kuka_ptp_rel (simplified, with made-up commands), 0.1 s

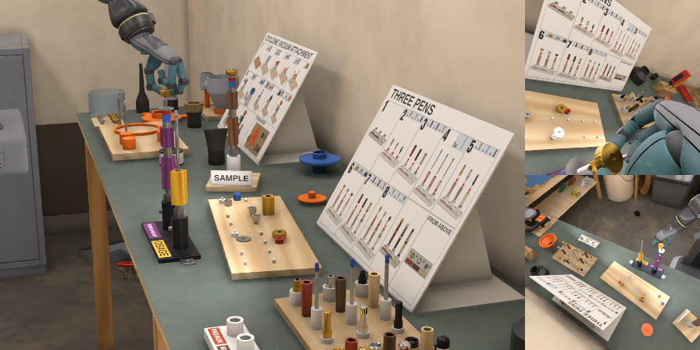R joints 18 11 -23 109 -10 26 23, 417 -310 1042, 0 0 -100, 59 -81 0, 11, tips 14 22 90, 15 55 92, 6 37 56. Torso joints 577. Base. Camera 132 -1833 1339, 28 92 -28, 96 -29 -1

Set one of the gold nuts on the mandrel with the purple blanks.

PTP_REL {A1 -0.47, A2 -0.23, A3 -0.15, A4 0.41, A5 -0.55, A6 -0.11, A7 0.71}
GRIP(7.9)
